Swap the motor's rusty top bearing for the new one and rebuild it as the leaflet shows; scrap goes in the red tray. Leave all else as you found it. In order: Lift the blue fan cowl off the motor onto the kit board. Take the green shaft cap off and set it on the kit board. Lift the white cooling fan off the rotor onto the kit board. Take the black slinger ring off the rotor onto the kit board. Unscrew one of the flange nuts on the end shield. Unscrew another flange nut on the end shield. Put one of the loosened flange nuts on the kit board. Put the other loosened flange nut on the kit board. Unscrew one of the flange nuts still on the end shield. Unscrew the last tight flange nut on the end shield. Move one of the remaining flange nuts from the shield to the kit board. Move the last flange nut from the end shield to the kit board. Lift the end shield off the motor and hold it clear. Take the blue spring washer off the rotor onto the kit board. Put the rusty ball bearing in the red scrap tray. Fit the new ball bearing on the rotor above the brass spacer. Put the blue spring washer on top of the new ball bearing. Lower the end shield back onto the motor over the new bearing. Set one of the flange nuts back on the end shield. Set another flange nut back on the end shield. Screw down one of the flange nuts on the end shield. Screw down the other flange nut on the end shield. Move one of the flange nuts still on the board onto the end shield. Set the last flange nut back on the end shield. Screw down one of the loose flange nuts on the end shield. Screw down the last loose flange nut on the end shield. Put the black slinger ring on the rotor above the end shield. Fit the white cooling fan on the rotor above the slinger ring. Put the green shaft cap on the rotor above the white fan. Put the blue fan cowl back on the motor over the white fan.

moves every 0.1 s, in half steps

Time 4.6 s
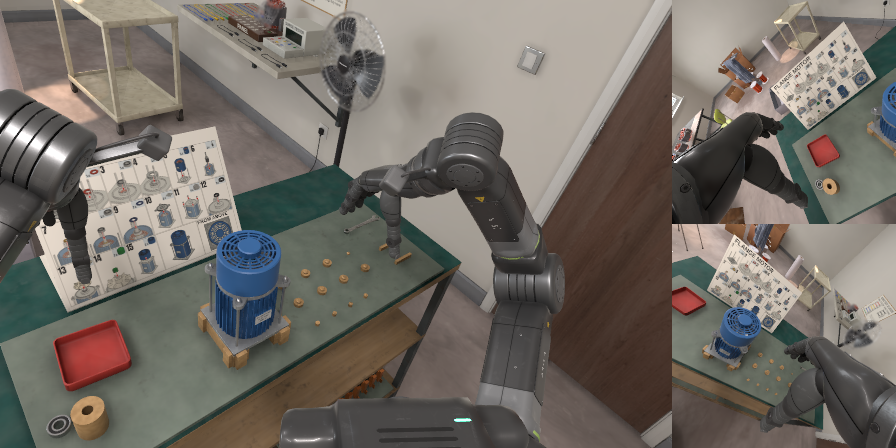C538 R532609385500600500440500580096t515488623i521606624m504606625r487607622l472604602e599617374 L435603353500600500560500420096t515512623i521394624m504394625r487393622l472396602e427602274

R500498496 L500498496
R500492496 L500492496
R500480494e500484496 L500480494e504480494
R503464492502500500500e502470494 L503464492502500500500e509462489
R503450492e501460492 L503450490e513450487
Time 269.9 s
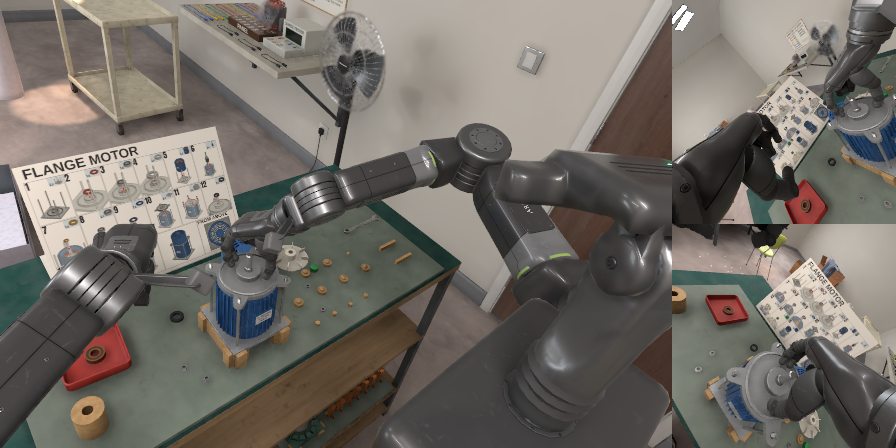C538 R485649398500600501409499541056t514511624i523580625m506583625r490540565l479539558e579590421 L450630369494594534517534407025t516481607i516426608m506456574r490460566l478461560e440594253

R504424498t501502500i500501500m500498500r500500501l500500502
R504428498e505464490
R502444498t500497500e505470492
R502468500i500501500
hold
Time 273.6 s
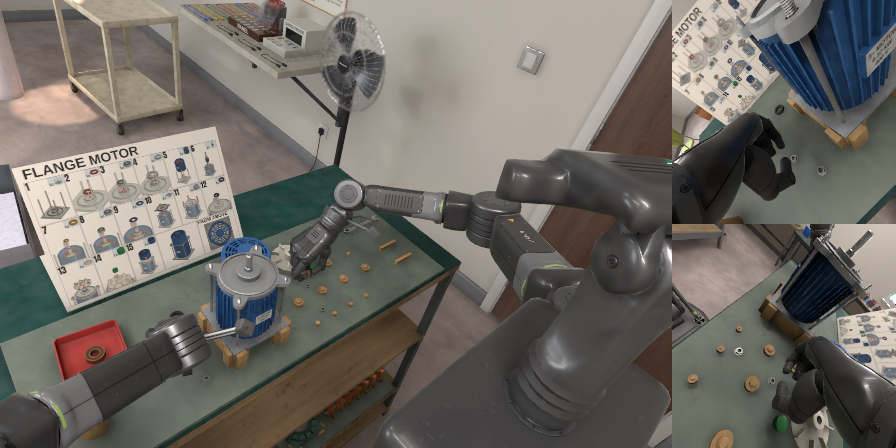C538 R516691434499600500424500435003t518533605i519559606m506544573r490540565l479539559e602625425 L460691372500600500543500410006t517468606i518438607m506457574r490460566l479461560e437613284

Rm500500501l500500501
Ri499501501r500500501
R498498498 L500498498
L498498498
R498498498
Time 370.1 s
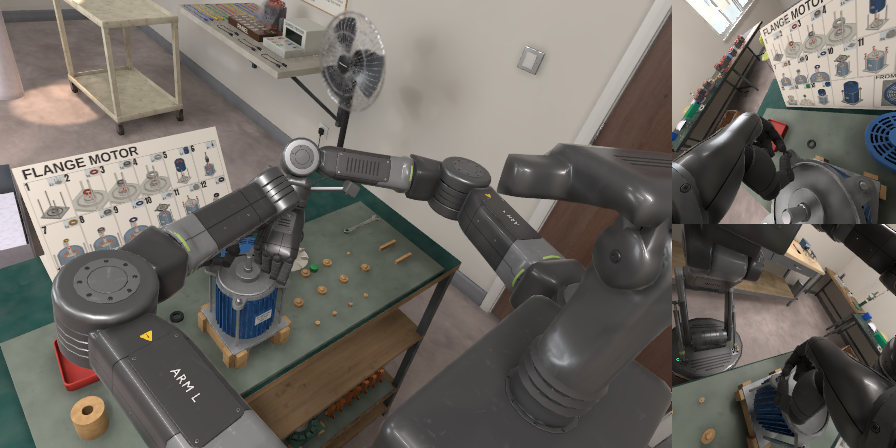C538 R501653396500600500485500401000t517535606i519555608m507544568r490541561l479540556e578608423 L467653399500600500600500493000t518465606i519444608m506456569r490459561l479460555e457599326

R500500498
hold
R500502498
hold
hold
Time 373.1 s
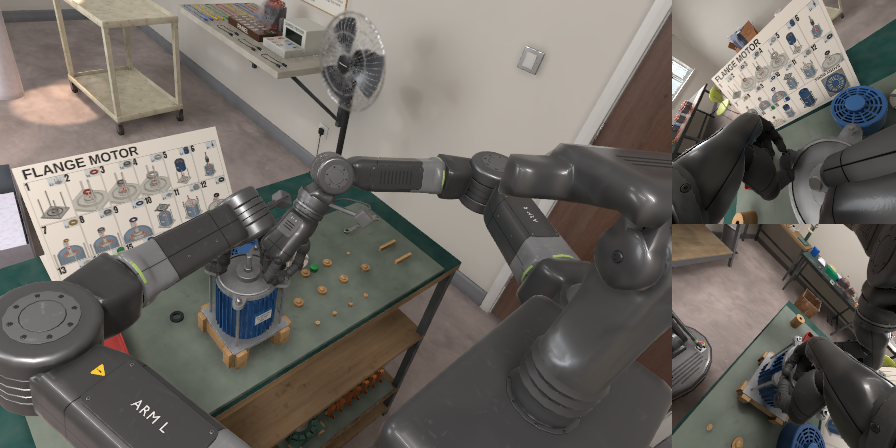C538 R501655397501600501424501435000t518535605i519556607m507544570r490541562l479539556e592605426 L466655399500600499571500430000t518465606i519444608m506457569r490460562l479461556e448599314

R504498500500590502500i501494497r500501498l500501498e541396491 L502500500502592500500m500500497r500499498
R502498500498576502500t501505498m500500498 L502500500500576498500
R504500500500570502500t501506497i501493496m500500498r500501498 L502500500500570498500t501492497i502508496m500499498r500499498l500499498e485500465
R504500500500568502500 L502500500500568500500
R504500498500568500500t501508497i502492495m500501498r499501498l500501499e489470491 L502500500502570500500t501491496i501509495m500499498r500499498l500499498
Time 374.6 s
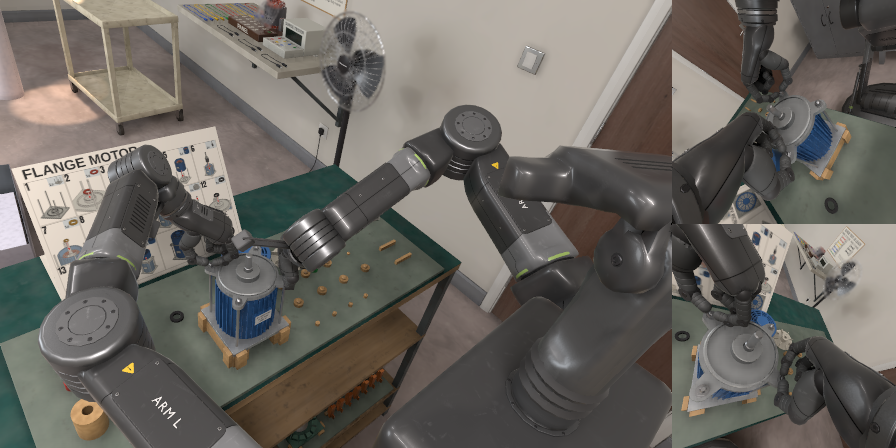C538 R503655397499600500498500600000t517535606i522555608m507545564r490542557l478541551e568580413 L468655400501600501401501490000t518465606i519445608m506455563r489457556l478458551e454611324

R502502496500546498500 L504502498498546502500
Rt503511494m500500499r500501499
hold
hold
R502498498500500500500 L502498498500500500500
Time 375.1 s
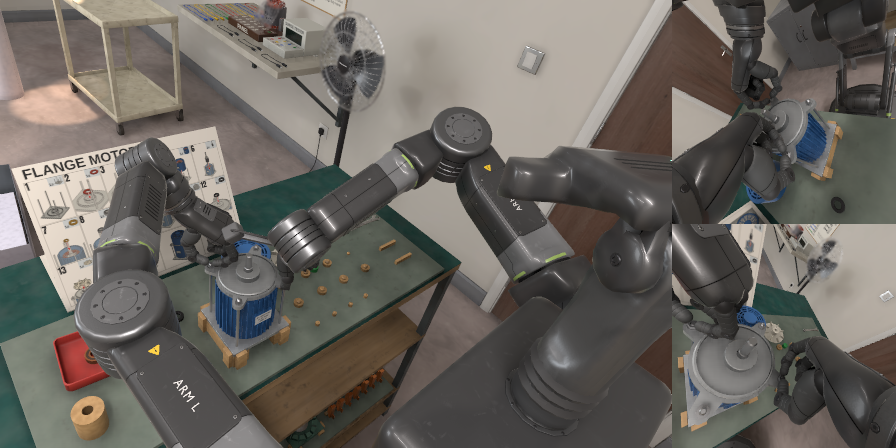C538 R503655397499600501510499600000t517535606i522555608m507545563r490543556l478541551e563581411 L468655400501600500400501501000t518465607i519445608m506455563r489457556l478458551e460610330

hold
hold
Lt501488494i502509494m500499499
R502498498500500500500 L502498498500500500500
hold
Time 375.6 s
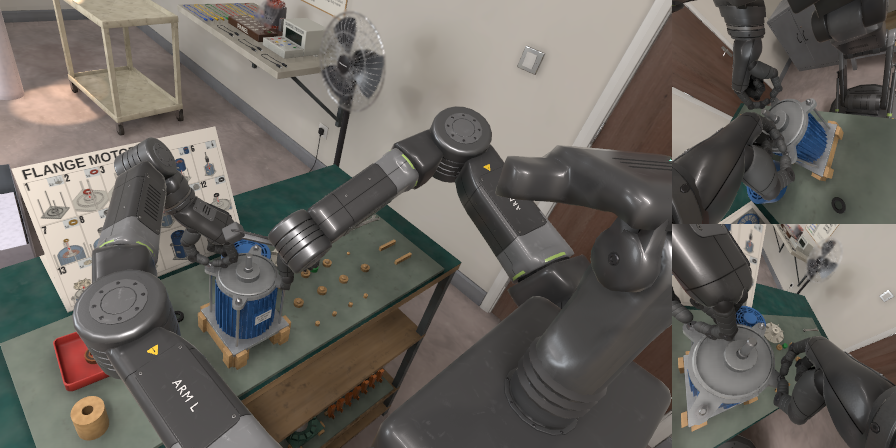C538 R503655397499600501510499600000t517535606i522555608m507545563r490543556l478541551e564581411 L468655400501600501400501502000t518465607i520445608m506455562r489457556l478458551e460610330

Rt504512494
hold
R502498498500498500500t503508496i499492495 L502498498500498500500t500492496i500507496
R500500498500492498500t500502499i499498499 L502500498500492502500t500497499i500502499
R500502498498476498500t500499500i500501500 L500502498500476504500t500501500i500499500
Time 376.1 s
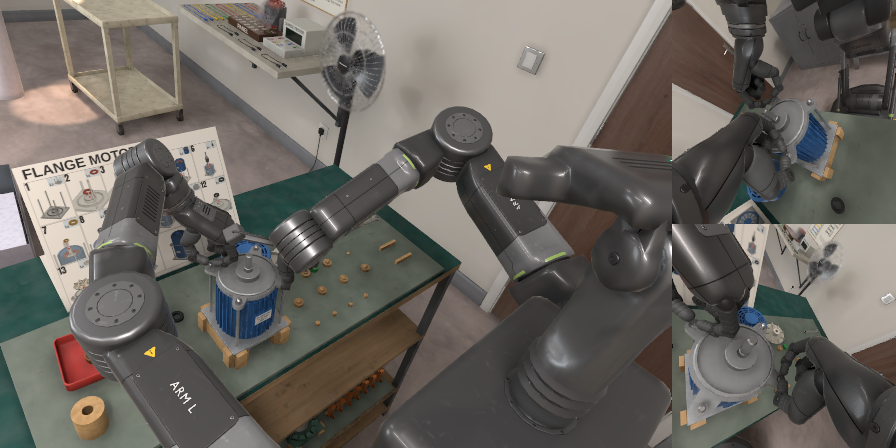C538 R503655397499600501506499600000t518535606i522555608m507545563r490543556l478541551e564581411 L468655400501600501400501498001t518465607i519445608m506455562r489457556l478458551e459610330

R498502500498440498500t499498500i500502500 L498504498498438504500t501502500i501498500
R498502500498406498500t500497500i501502500e572496534 L498504498498404500500t500503500i500497500e427510406
R500500500500392500500t500497500i501503500 L498500496500392498500t500503501i500497500
R500498500500392502500t500497501i500505500m500500502r500499501l500499501e597506538 L498496496502392500500t500504501i500496500e445478407
R502498500500400502500t500499500i498504500m500499505r500500503l500499503 L500494498502400500500t500502500i500497500
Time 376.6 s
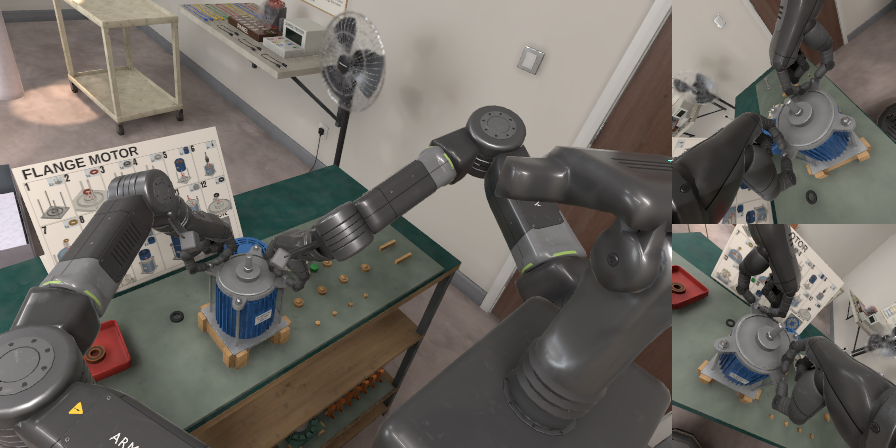C538 R502656397501600500431500572006t517531606i523560608m507545564r490543557l478541552e581581419 L467655400499600499434499425007t518470607i520441608m506455562r489457556l478458551e445610309

R500496500502410502500t500501500i497503500m500500506r500498505 L500496498502410498500t500499499m500500501r500500501e476458446
R500498500500416502500i497501500m500500506e563508513 L500498498502418498500i499498500m500501505r500500503l500501501
R498498502500422500500m499500506r500499502l501499505e548496506 L498496498502422500500m500502507r500502506l501503504
R500496500500428500500r500498503 L500494496502428500500i499499500m500502507r501504505l501503505
R500498498500430502500i498500500m500499503r500498503 L500498496500430500500i499500500m500501507r500502505l501501505e508458505
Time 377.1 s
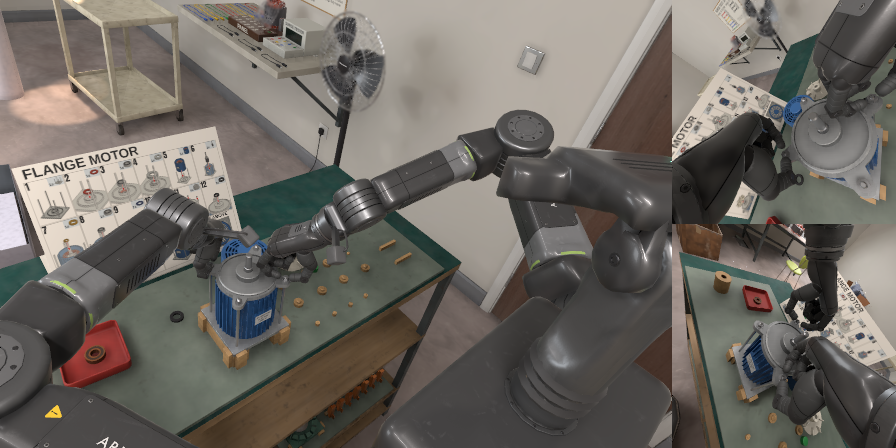C538 R502655397501600501401501510005t517532606i519561608m506544573r490540562l478539558e595582422 L466655400500600500498500400006t518468606i519438608m506457570r490460562l478461556e442599301

R498498498498432502500r500499503 L500498496500432500500r500502503l500500504
R498498500500434502500m500500501r500500502l501500501e511546515 L502498498500432500500r500499503
R498496498500432502500e506578521 L502498498500432500500r500500502
R500498498500432500500r500501502e498598520 L502498498500432500500l501500501
R500500496500422500500e479610512 L502498496500422500500r500500501
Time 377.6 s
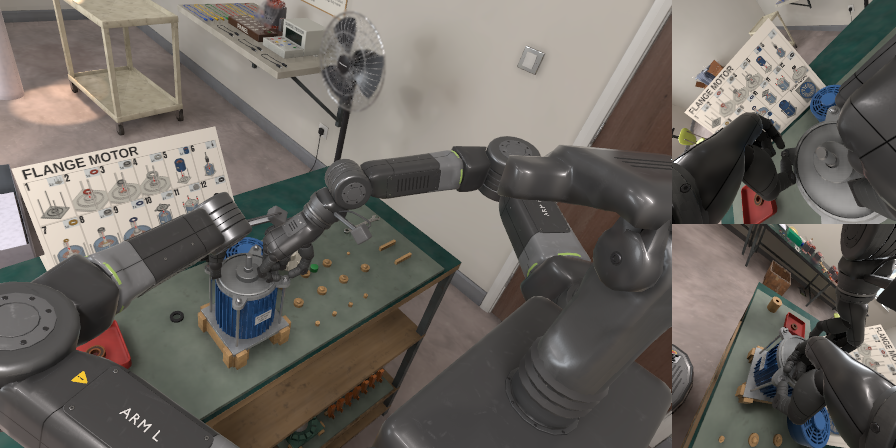C538 R501655397500600500412500452005t517532606i518561608m506543574r490540565l479539559e597596426 L466655399500600500555500417006t518468606i518438608m506457574r490460565l479461559e445592307

R500498496502406500500e452596502 L500496496500406500500
R500500494500392500500 L502498494500394500500
R500498494500384500500 L502498494500386500500m500500501e561500589
R500498494500398500500 L504500494498398500500
R500496494502440500500 L504498496498440502500
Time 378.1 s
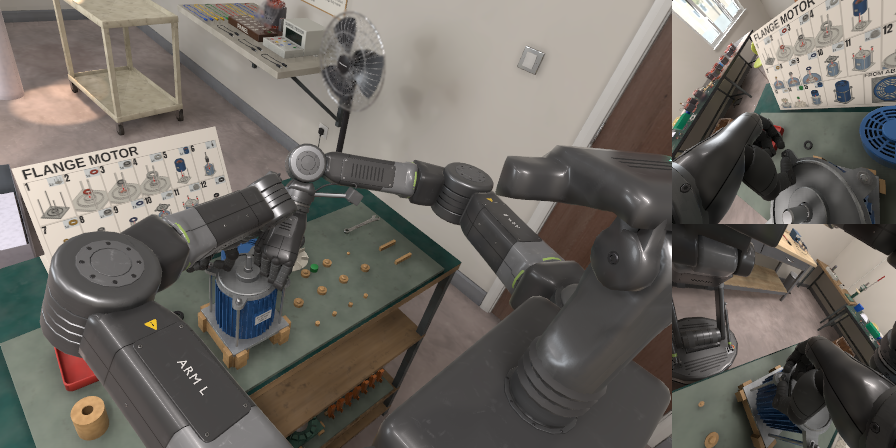C538 R502655396499600499482499402005t517532606i518561608m506543574r490540566l479539559e580611424 L467655399500600501600500490006t518468606i518438608m506457574r490460566l479461559e457591324

hold
hold
hold
Rt500501500i500499500 Lt500498500i500502500
Rt500505500i501495500 Lt499495500i500505500
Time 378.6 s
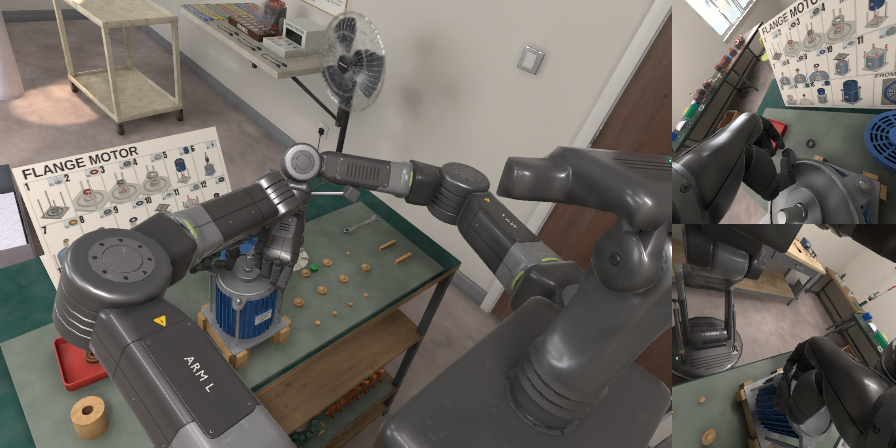C538 R502655396499600500485500401005t517533606i518561608m506543574r490540566l479539559e578611423 L467655399499600500600501493004t518467606i518439608m506457574r490460566l479461559e459592327

hold
Ri500495500 L500498496t500497500i501505500
Rt500497500i500495500 Lt501503500i501505500
Rt500499499i500499499 Lt501500499i501503499
R500500498500502500500t501502498i501497497m500500499r500500498l500500499 L500498498500502498500t500498498i500503497m500500498r500500498l500500498
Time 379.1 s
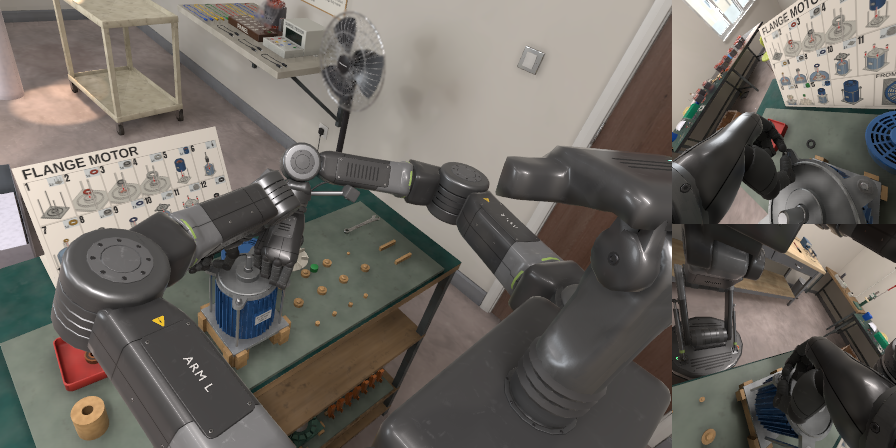C538 R502655396500600500485500401001t517534606i518556608m506543574r490540566l479539559e578611423 L467655398499600500600501493000t518466606i519444609m506457574r490460566l479461559e459592326

R500500500500540500500i501497497m500500497r500500497l500500498 L500500500500540498500t500496498i500504497m500500497r500500497
R500500502500586500500t500503499l500500497e571488520 L498500500500586500500l500500497e454492442
R502500502500610500500t500503499i500496499m500500497r500500497 L498500500500610500500m500500497r500499498
R502500502500612500500t500504499m500500497r500500497l500501498e581448512 L500500500500612500500t501495498i501505498r500499498l500499498e446502418
R500500502500602502500i501495498m500500497l500501498e562414503 L500500500502602498500m500500497r500499498
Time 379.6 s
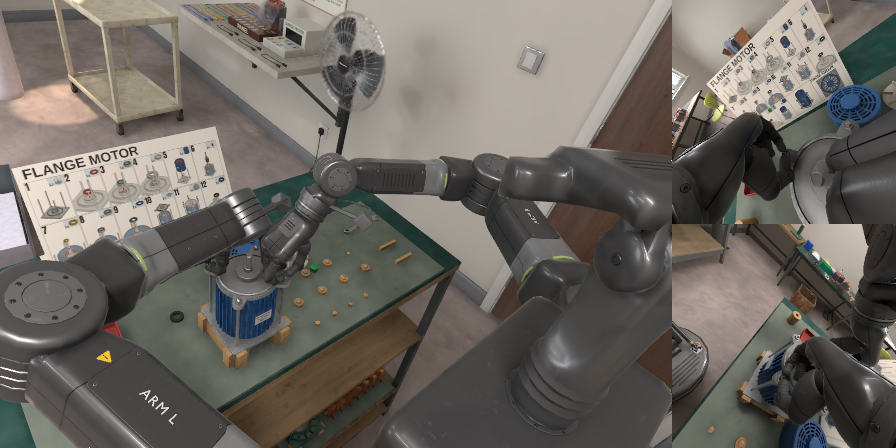C538 R501655397501600501420501440000t517535606i519556607m506544569r490540562l478540556e593606426 L466655399500600499567499426000t518465606i519444607m507457570r490459562l479460556e449591313

R502500500500586502500t501505498i501494497m500500497r500501498e535402493 L500500500502588500500t501494498i501506498r500499498l500499498
R502500500500576502500t501506498i501494497l500500499 L500500500502576500500e479508458
R504500498498572500500t501508497i501493497r500501498l501500499 L502500500502572498500t501492497i502508496m500499498r500500498l500500498
R504500498500570500500e495448488 L502500500500572498500
R504502498500570500500t501509496i501492496m500501498r500501498l500501498 L502502500500570500500t501491496i501509495m500499498r500500498
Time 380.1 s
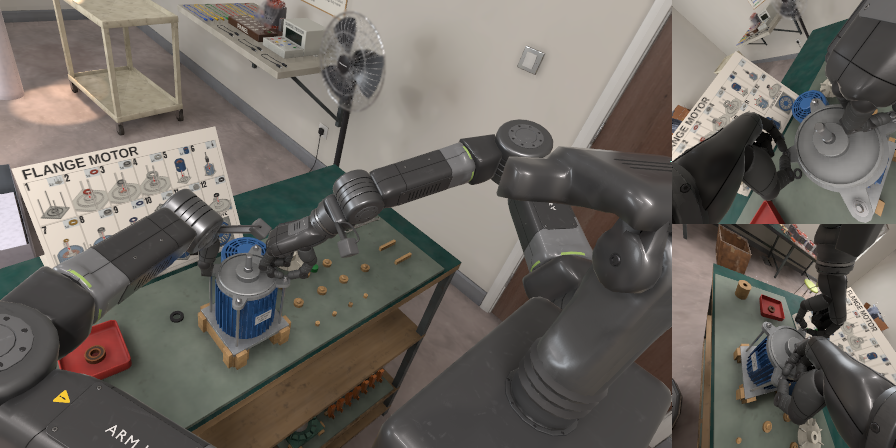C538 R502655397500600500400500502000t517535606i519556608m506544567r490541559l479540554e598587424 L466655400500600499506499400000t517465606i520444608m507456567r490459559l478460553e443594302

R504502498500570500500 L502502498502570500500
R504502498500572500500t502510495i502491495m500501498r500501498e463486491 L502502500502572500500t501490495i501510494m500500498r500499498l500499499
R502502498502578498500 L502502500500578500500e501566518
R502502496502584498500t502511494i502490494m500500498l500500499 L502502500500584500500t501489494i502511493m500500497r499499498l500499498
R502502496500592500500 L502502498500590498500
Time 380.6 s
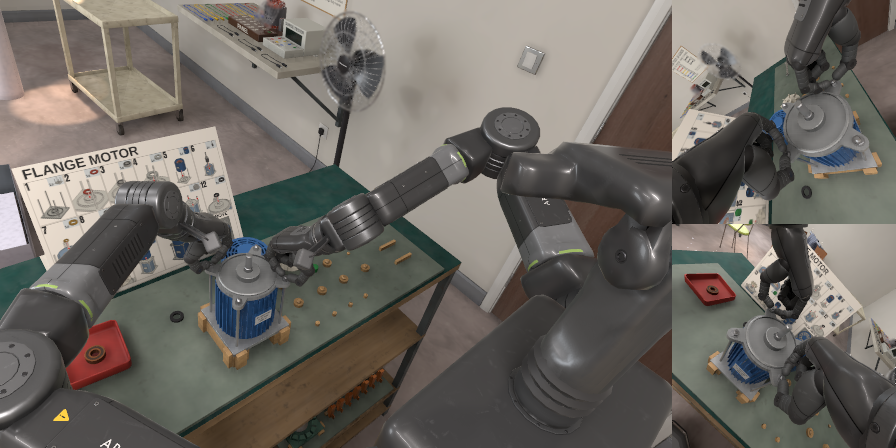C538 R503655398500600500424500565001t517535606i519556608m506545564r490542557l478541552e588582421 L466655400499600500442500419000t517464606i522445608m507456564r490457557l478458552e443606304

R502502496500600500500r499501499e410494471 L504502498500600498500
R502502496502606498500 L506502496498606500500
R502502496502608498500e403500458 L506502496500608500500t504489494i495509494m500499500
R502502494500604498500 L506502496500604500500
R500500496500570498500 L506502496498572500500
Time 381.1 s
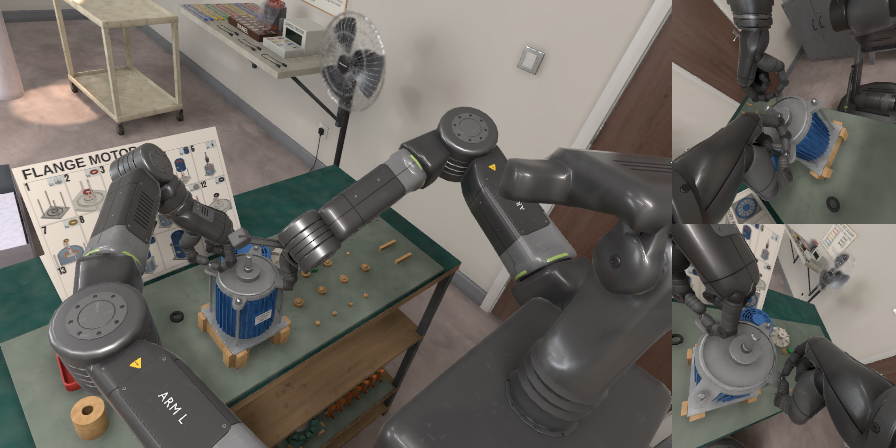C538 R503655397499600500504500600001t517535606i519556608m506545563r489543557l478541552e566581413 L467655400500600501400500495000t516464606i526447607m507455563r489457556l478458551e456611326

R500500496500530498500 L504500496498532500500
hold
Lt505488494i495510494r500499499
L502502496
R500498498500500500500 L500498498500500500500
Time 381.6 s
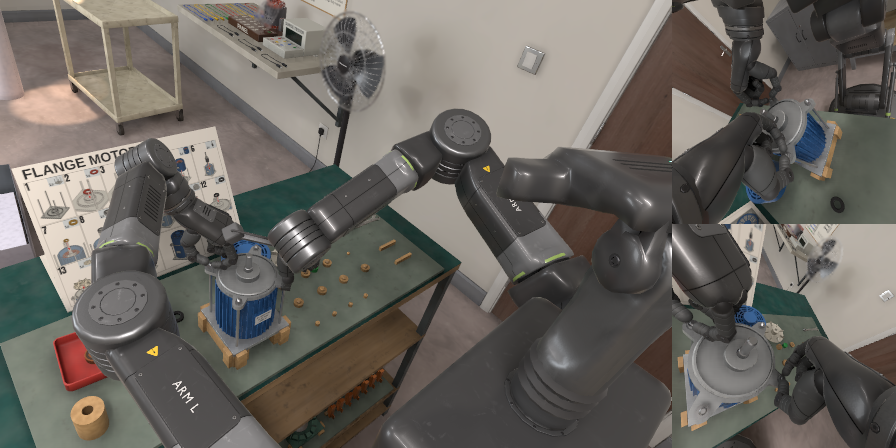C538 R503655397499600501510499600001t517535606i519556608m506545563r489543557l478541552e564582411 L468655400501600501400501502000t517465606i519445608m507455563r490457556l478458551e460610330

Lt505488493i500510494
hold
L500500498
R500498498500500500500 L500498498500500500500
Li502509495
hold
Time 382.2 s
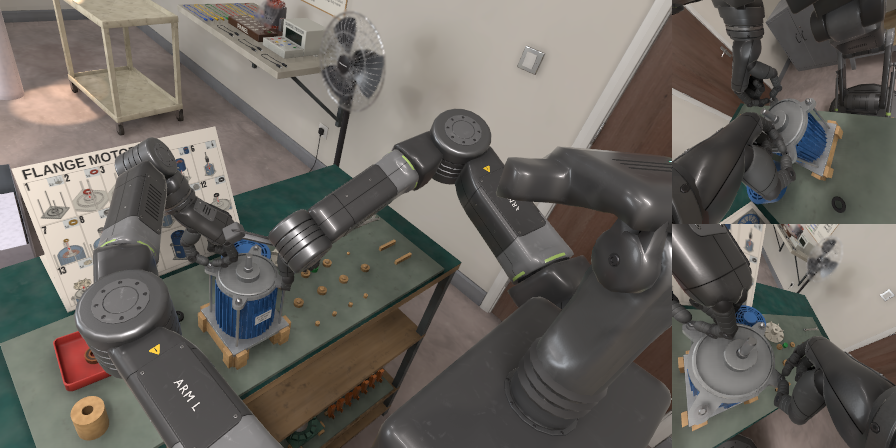C538 R503655397499600500510500600001t517535606i519556608m506545563r489543557l478541552e564582412 L468655400501600501400501502000t519465607i519445608m507455563r490457556l478458551e460610331

hold
hold
R500500498500492498500t502507497i501494497 L500500496500492502500t501493496i500505497
R498500498500478496500t500501500i500499500 L500504494498476502500t500499500i500501500
R496502500500442498500t500499500i500501500 L498504496498442500500t500501500i500499500
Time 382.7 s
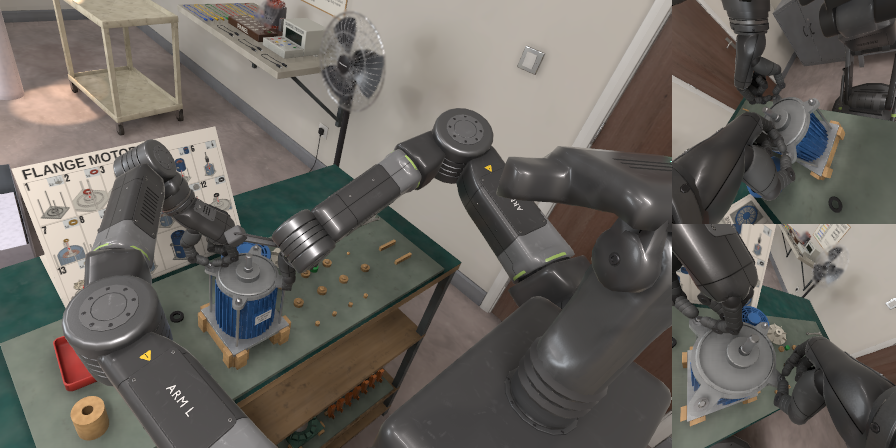C538 R503655397500600500499500600001t517535606i519556608m506545563r489543557l478541552e565582412 L468655400500600500400500490001t519465606i519445608m507455563r490457556l478458551e458611328

R496502500500408498500t500498500i500502500e570496532 L496504496500408500500t500502500i500498500e429510408
R500500500500392498500t501497500i500503500 L496502496500392500500t501503500i500497500
R500498500500390500500t500496500i499503500e597506538 L498498496502390500500t501503500i500497500e441480403
R500498502500398502500t500498500i499504500m500500502r500499501l500499501 L498498498502398498500i500497500
R500498500500410502500t500501501m500499506r500500502l501498503 L500498498502410498500e476456446
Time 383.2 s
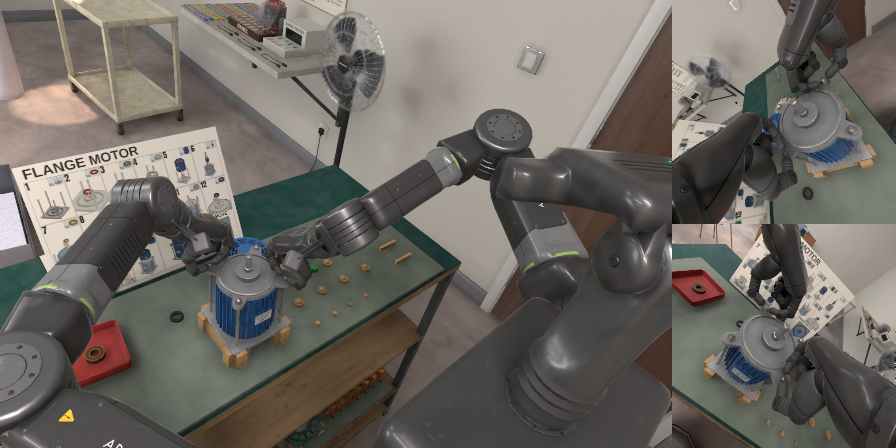C538 R502656397500600500421500562007t517531606i518560608m506545564r489542557l478541552e585582420 L466656400500600499446499416007t520469606i519440608m507455563r490457556l478458551e443609306

R500498500500416500500m500498507r501497504e565508515 L500498498502416498500
R500496500500420500500m500499507r500498506l501499505e550496506 L500494498502422500500t499499500i499498500m500501505r500502504l501502504
R500498498500426500500m500500502 L500498496502426500500i499499500m500500506r500501503l500501503
R500498496500430502500m500501502 L502496496502430500500t498499500m500500506r500502507l501502506e508456505
R498500498500432502500m500501502r500500502l500500502 L502498496500432500500m500500506r500501504l500500503
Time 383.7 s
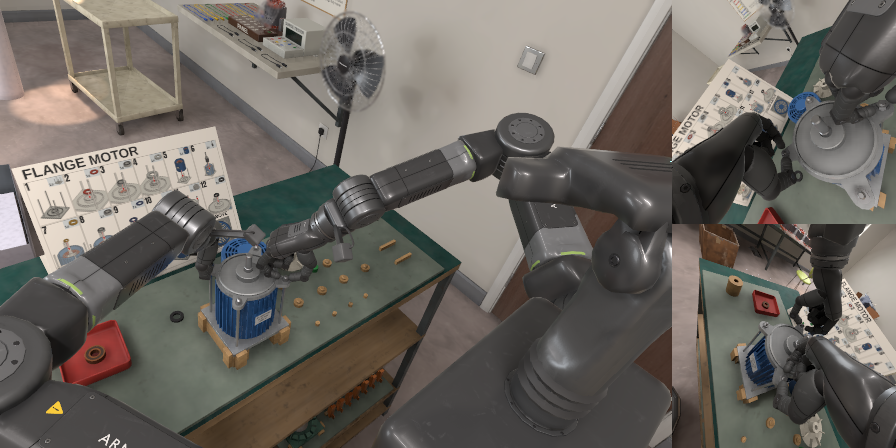C538 R502656397500600501400500499005t517532607i518562608m506543571r490540563l478539558e596583423 L466656399500600500509500400006t518468606i518438608m507455569r490459561l478460556e442597301

R498498500500434502500m500500502e511542513 L502498498500432500500m500501505r500500504l500500503
R498498498500434500500e505572518 L500498498500432500500r500500502l500500502
R500498498500432500500t501500499e495592518 L502498498500432500500r500500502
R500500496500424500500e479608512 L500498496500424500500m500500501e526482546
R500500496500408500500e456600503 L502498494500410500500r500500502l501500501
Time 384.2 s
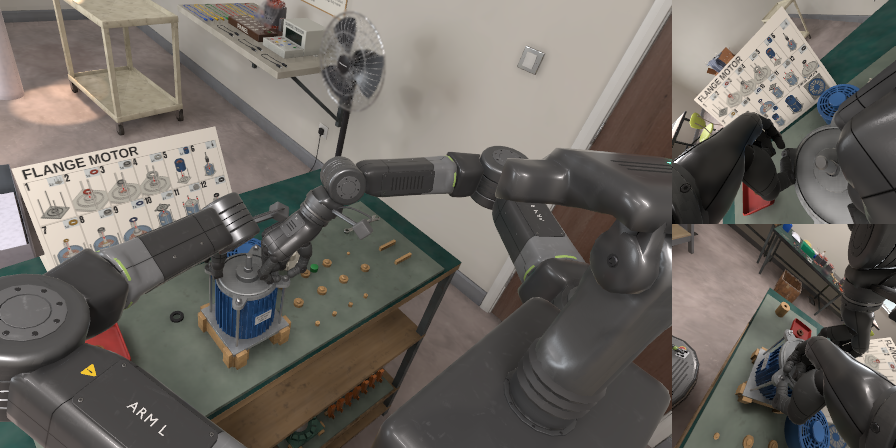C538 R501655397500600500419500441005t518532606i518562608m506543573r490540565l478539559e596602426 L466656399500600500566500425006t518468606i518438608m507456574r490459565l478461558e446592309

R500500496500394500500m500500501r500500501 L502496494500394500500r500501501
R500498494500384500500 L504498496498384500500r500501501
R501498492500394500500l501500501 L504500496498394500500e558508577
R498498494500434500500r500500501 L504498494498436500500
R500498496 L502498494
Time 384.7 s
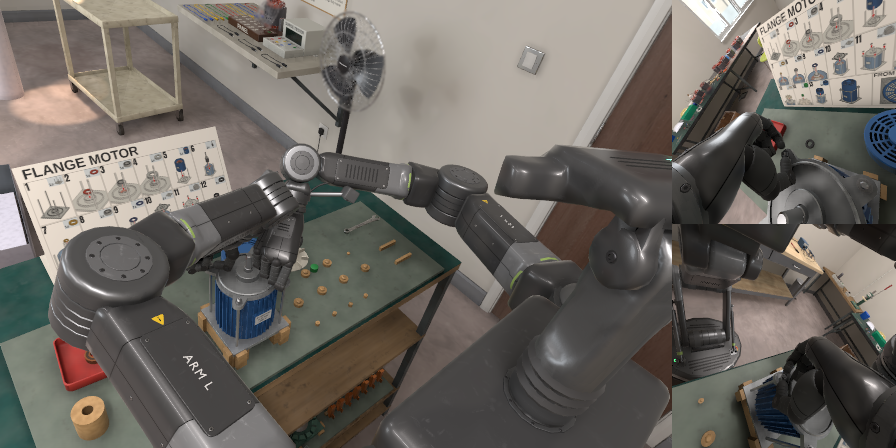C538 R501656396500600499485499401005t518532606i518562608m506543573r490540566l479539560e578613423 L466656398500600500600500493006t518468606i518438608m507456574r490460566l479460559e458591326

L502496496500496500500
hold
R500498498
hold
hold
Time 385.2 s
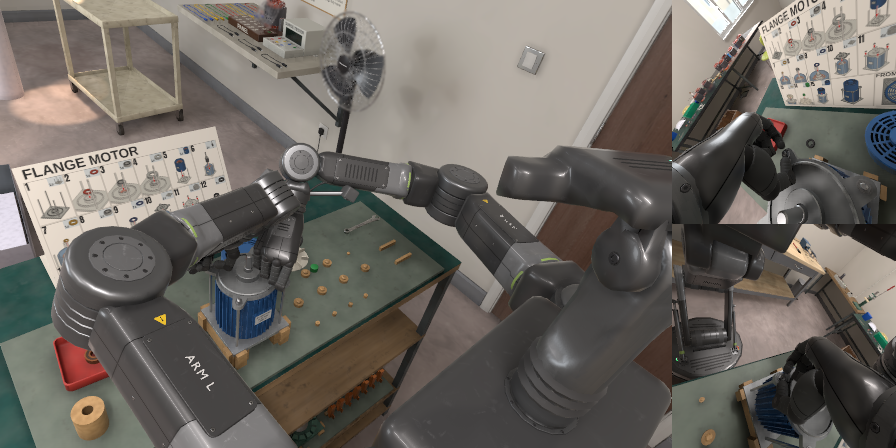C538 R501656396500600500485500401005t518532606i518562608m506543573r490540566l479539560e577612423 L467656399500600500600500494006t518468606i518438608m507456574r490460566l479460559e459591327

hold
L498498496
hold
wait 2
Rt500504500i501496500 Lt500496500i500504500
Rt500505500i501495500 Lt500495500i500505500
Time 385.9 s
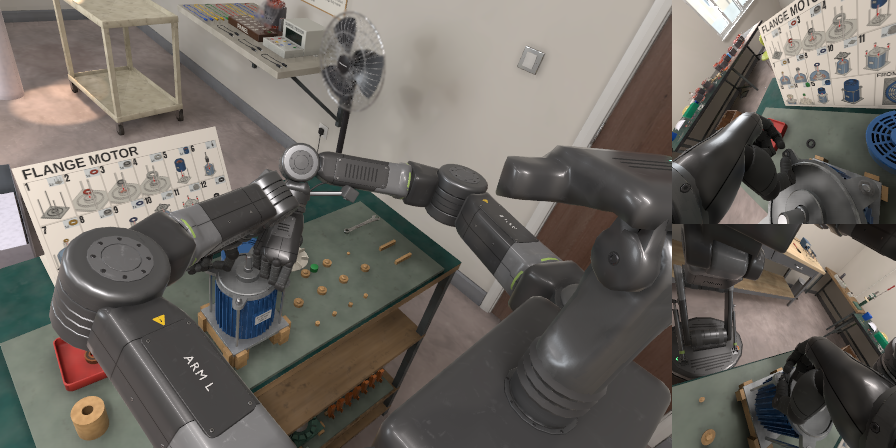C538 R501656396500600500485500401004t518533606i518561608m506543573r490540566l479539560e577612423 L466656398500600500600500494005t518467606i518439608m507456574r490460566l479460559e459591326

Ri501495500 Lt500497500i500505500
Rt500498500i500495500 Lt500502500i500505500
Rt500498499i500499499 Lt500502499i500501499
Rt500502498i500497497m500500499r500500499l500500499 L500500498t501496497i501504497m500500499r500500499
Rm500500498r500500497l500500498 Lt501491495i501507495m500500497r500500497l500500497
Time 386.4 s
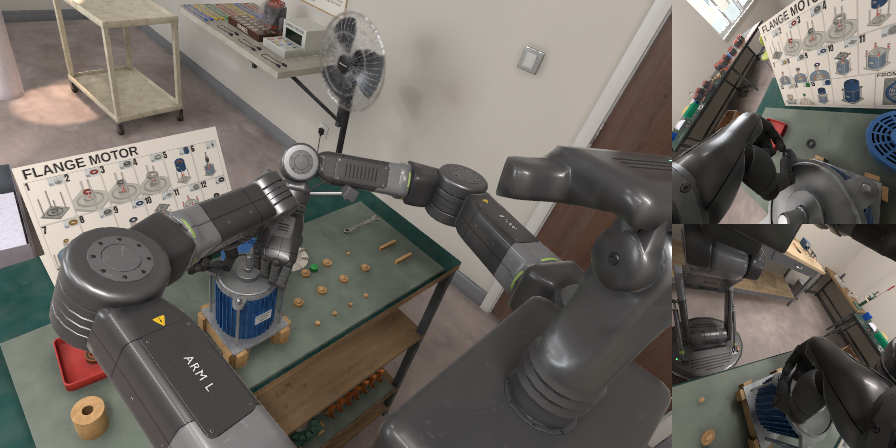C538 R501656396500600500485500401001t518534606i519556607m506543573r490540566l479539560e577612423 L466656398500600500600500494002t517467606i519444607m507456574r490460566l479460559e459591326

Rt500504499i500497499m500500497l500500497 Lt501489495i502509495
R502498498502514500500r500500497 L500498498500514500500m500500497r500500497l501500497
R502500500502558500500m500500498r500501498l500501498e551490516 L498498500500558500500t501490495i502510495m500500497r500500497l501499498
R502500502500598500500m500500498r500501498 L498498502500598500500m500500497l501499498e447494430
R502500502500614502500i501497499m500501498r500501498l501501498 L500500502500614500500m500500497r500500497l500500498
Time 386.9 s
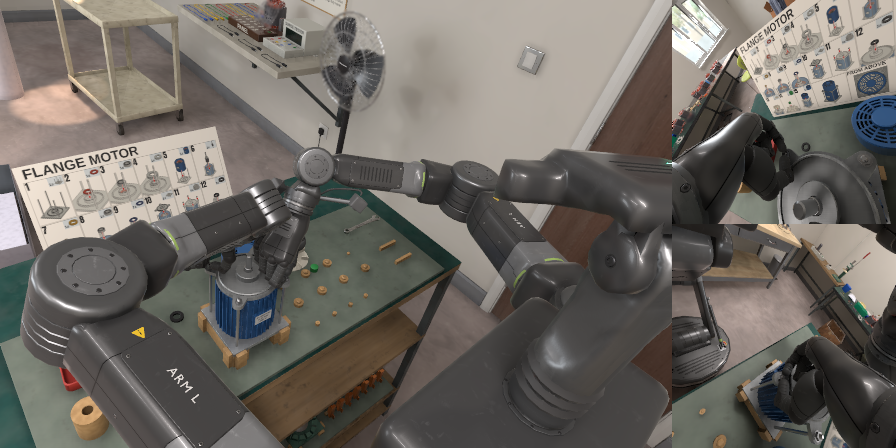C538 R501656397501600501450501413000t516535605i519556607m507543570r490541562l478540556e586610425 L466656399500600500591500458000t517465606i519445607m507456569r490460561l479460555e453590319

R502498502500610502500t502503499i501496498m500501498e575440510 L500500502500610500500m500500497l500500498
R502500500498596502500t502504499i501495498e554412500 L502500500502596498500t502490495m500500497r500499497l500500498
R504500500498582502500t502505499m500500499r500500499e531410492 L502500500502582498500e474504448
R504500498500572502500t502505498 L502500500500574500500m500500497r500499498l500499498
R504502498500570502500t501507497i501494497m500500499l500500499e503444488 L502500500500572500500
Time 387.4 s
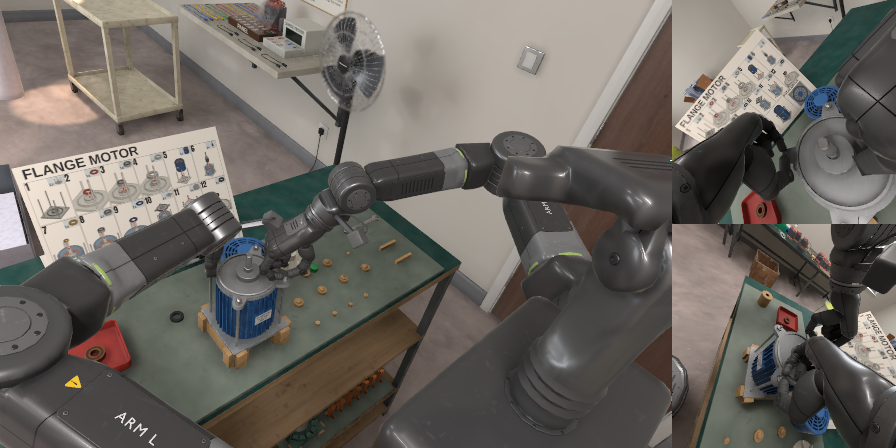C538 R502655397500600500403500476000t517535606i519555608m507544568r490541560l479540555e599592425 L466655399500600500532500405000t517465606i519445608m507456565r490459558l478459552e444592304

R504502498500570500500 L502500500500570500500
R504502496500570500500t501508497i501493496m500500498r500501499 L502500500502570498500m500499499r500499499l500499499
R504502496502570500500 L504500498502570498500
R504502496502576500500t502509496i502491495m500500498r500501498l500501499e457488491 L504500498502574500500e498560506
R502502496502582500500 L504500498502580500500r499498499
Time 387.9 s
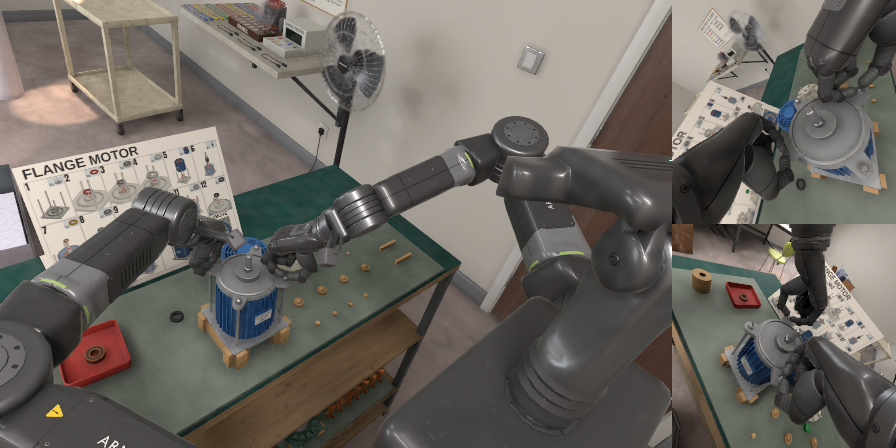C538 R502655398499600500408499538000t517535606i519556608m507544566r490542559l479541554e594585423 L466655400500600500470500405000t517465606i519445608m507455563r490458556l478458551e442601301

R502502496500586500500 L504500498500586500500
R502502496500592500500t502511495i501490494m500501499r500501498l500500498e414488475 L504500498500594500500
R502502496500604500500 L504502498500604498500
R500502494502606498500e399492462 L504502496502606498500
R500502496500606498500 L504502496502606500500
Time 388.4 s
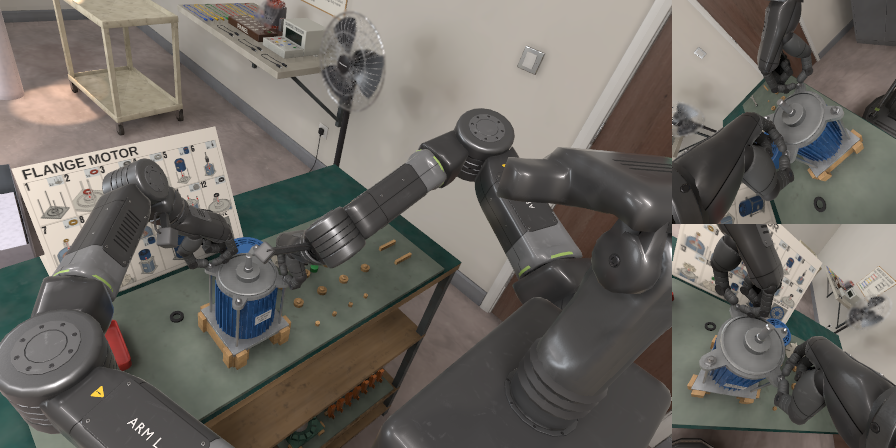C538 R503655397499600500467499595000t517535606i519556608m507545564r490543557l478541551e573582416 L467655400502600501409502459000t517465606i519445608m507455563r489457556l478458550e449611317

R500502496500592498500m500500499l500501500 L504500496500592500500
R500502496500556498500 L504500496498556500500
R500502498500520498500 L502500496
L500500496500504502500
hold
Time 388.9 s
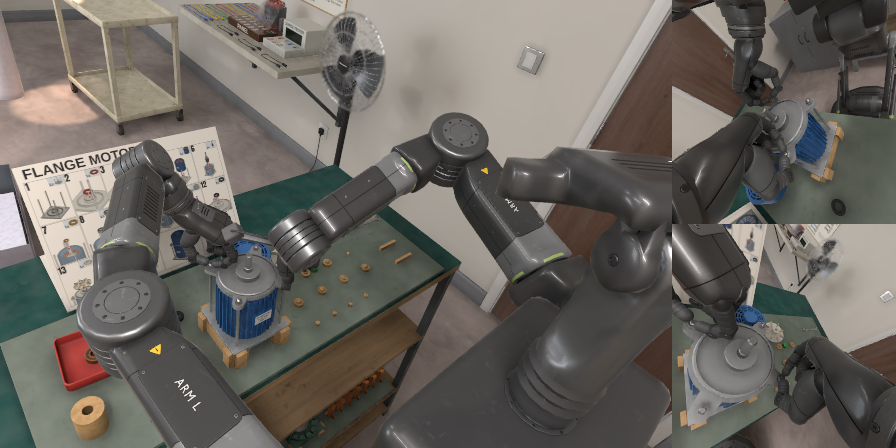C538 R503655397500600500509500600000t517535606i519556608m507545563r490543556l478542551e564584412 L468655400503600500400503501000t517465606i519445608m507455563r489457556l478458550e460611331

R498502498
R500498498500500500500 L502498498500500500500
hold
hold
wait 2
R502498498 L502498498500500500500
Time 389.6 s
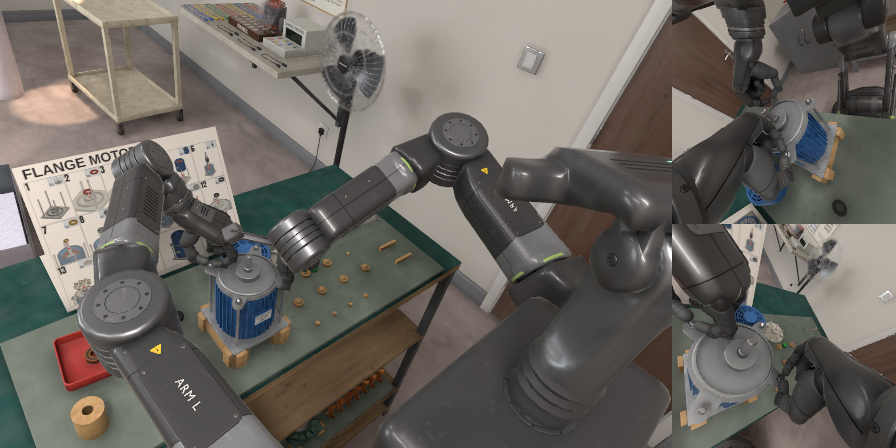C538 R503655397500600500510500600000t517535606i519556608m507545563r490543556l478542551e564584412 L468655400504600501400504502000t517465606i519445608m507455563r489457556l478458550e461611331

Lt503490495i502510493
hold
hold
R500500498500492500500t502507497i501494497 L500500496500492504500t501494497i501506496
R498502500500480500500t500501499i500499499 L500502496498478506500t500499500i500501500
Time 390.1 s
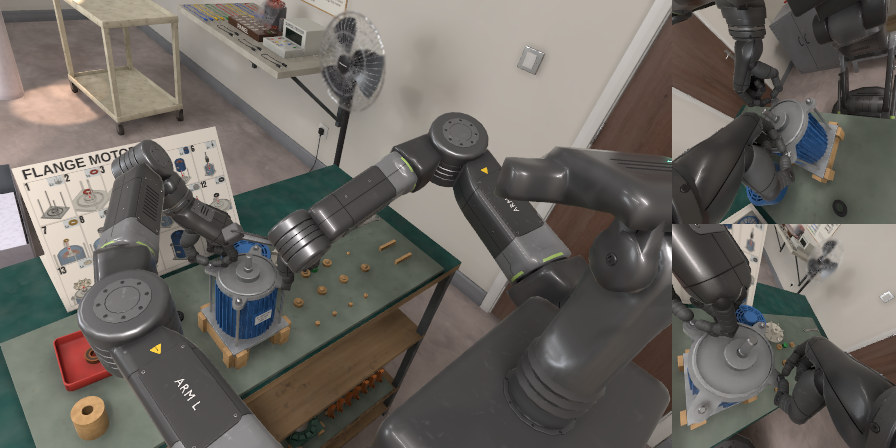C538 R503655397500600500508500600000t517535606i519556608m507545563r490543556l478542551e564584413 L468655401504600501400504501000t518465606i519445607m507455563r489457556l478458550e460611330

R498502500500448500500t500499500i500501500 L498502496498444504500t500501500i500499500
R496502502502416498500t500498500i500502500e562494529 L496502498500414502500t500502500i500498500e429510408
R498502502502398500500t500497501i500503500 L496502496500398500500t500503500i499497500
R500500502502392500500t500497501i500503500e596504536 L496498496500392500500t500503500i499497500e442482401
R502500502502398500500t500497501 L498498498500396500500i499497500
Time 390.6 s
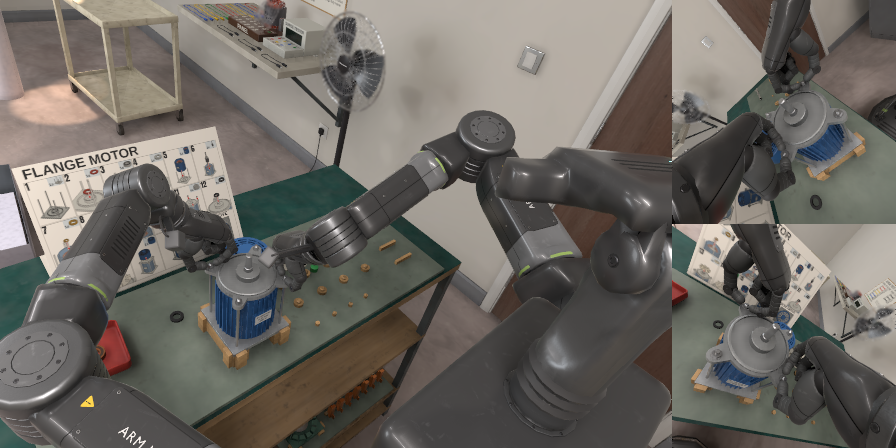C538 R502656397500600501442499582004t517532606i519558608m507545563r490543556l478542551e580584419 L467656400501600500423500436005t517468606i518442607m507455563r489457556l478458550e445611310

R500498500502406502500t500498500 L498498498502406500500t500499500e472452442
R500498498500414502500t500500499i499502500m500499503r500499502l500499502 L500498498502414500500t500499500m500500501
R500496498500420502500t500502500i499502500m500499505e560498509 L498496496500420500500i500498500m500501505r500501502l500501501
R500498500498424500500i499503500m500499505l500499502 L500496496500424500500m500502507r500502506l501502505
R498496500498428500500r500500502 L500496496500430500500m500502508r500502504l501502507e504482504
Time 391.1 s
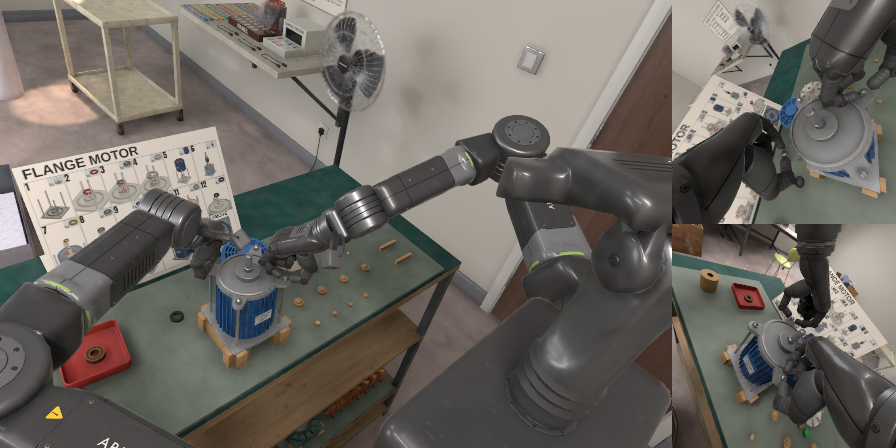C538 R502656397499600501402499520005t517532607i518561607m507544568r490542558l478541553e596585423 L466656400500600500489500401006t517468606i518439607m507456567r490458558l478459552e442598301

R498498498500430502500m500500502l501500502 L500498498500432500500m499500506r500502507
R498498500500432502500r500500502 L500498498498430500500m499499504l500500503
R498498498500432502500m500500502r500500502e505562514 L500498498498432500500m500500502r500501505l500500502
R500498496500434500500l500500502e497592518 L502496498500434500500m500500502
R500500496500430500500i500499500r500499502e483606513 L502498496498428500500m500500501
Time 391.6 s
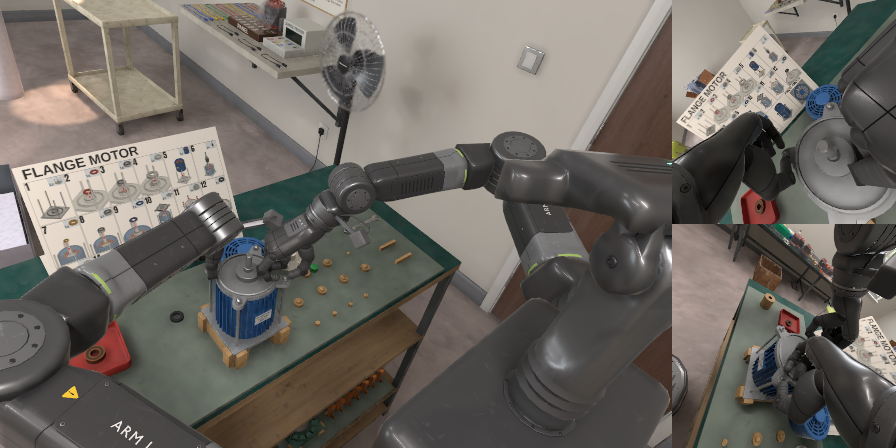C538 R501656397499600500408499461005t517533607i518563608m507544570r490542561l478541555e598596426 L466656399501600499547499411006t517468606i518438607m506457574r490460566l478460558e444596306

R500498496502412498500l500499501e459602505 L502496496498412500500l501501501
R500500496502396498500m500500502r500499503l500499501 L500500496498398500500
R500500494500384498500r500499503l500500501 L502500494500386500500
R498494494500388500500t501500500m500500502l500500502 L504494494500388500500e560502583
R501498492502426500500m500500502 L504498494498426500500
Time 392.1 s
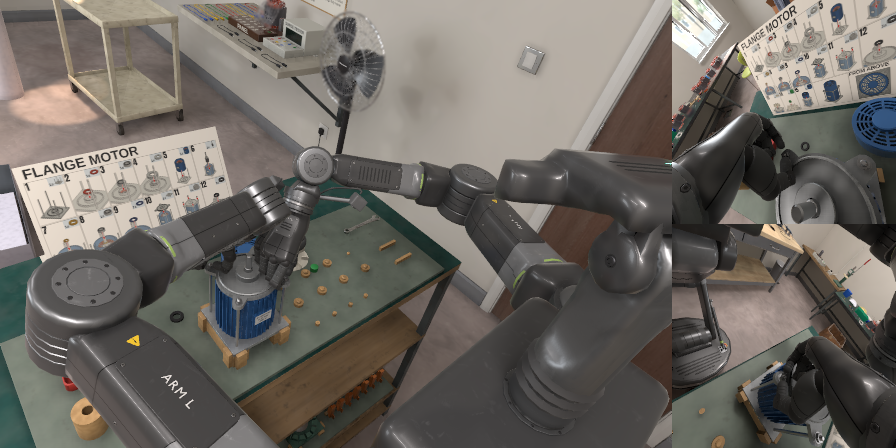C538 R501656397500600499472499404005t517533607i518562608m507544572r490540565l478540557e581612424 L466656399502600500598498480006t517468606i518438607m506457574r490460566l479461559e455595323

R500498496502470500500r500500501l501499502 L502498496498470500500
R502500496502494498500
L502498496
R500496498
Rt500504499i501495500 Lt500495500i500505500
